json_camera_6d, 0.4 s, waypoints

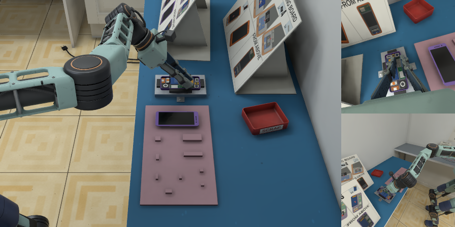R 47 -103 1305, 64 54 54, 0 71 -70, 16. Camera 1692, 0 -71 -70
{"arm": {"position": [0.047, -0.103, 1.305], "rotation": [0.766, -0.449, -0.459, -0.005, 0.711, -0.703], "gripper": 0.016}}

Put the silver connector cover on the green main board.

{"arm": {"position": [0.047, -0.103, 1.305], "rotation": [0.765, -0.453, -0.457, -0.005, 0.706, -0.708], "gripper": 0.022}}
